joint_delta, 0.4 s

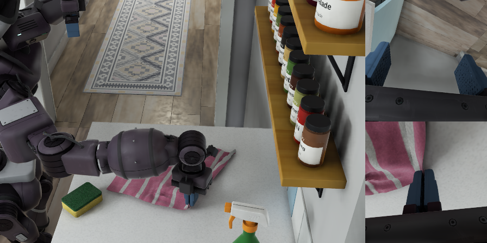R joints 87 97 -36 59 -89 98 -67, 724 -686 41, 2 0 -100, 81 -58 2, 2. L joints 157 41 -56 111 -52 106 -64, 456 -53 269, 0 0 -100, 0 100 0, 94. Torso joints 56. Camera 501 -1605 990, 17 79 -59, 98 -20 1

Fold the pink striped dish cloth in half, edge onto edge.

R519482494474483522488499 L499500500500500500499500
